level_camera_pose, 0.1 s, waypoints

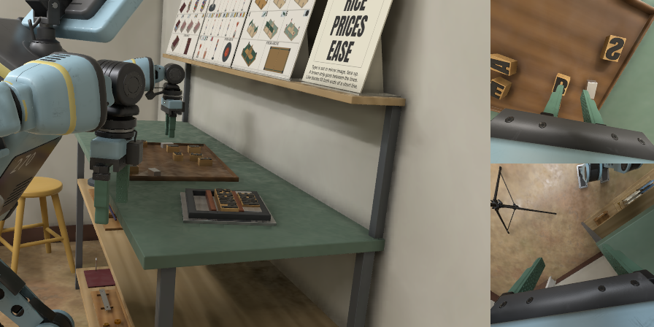R -202 292 904, 0 100 0, 5 0 100, 110. L -239 342 1934, 0 100 0, -38 0 92, 34. Base. Camera 410, 2 22 98, 100 -8 0
R449573476500600500505500600110 L440585734500600500462500592034 B500500500

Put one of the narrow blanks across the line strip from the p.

R450573476 L436588744500600500450500587034
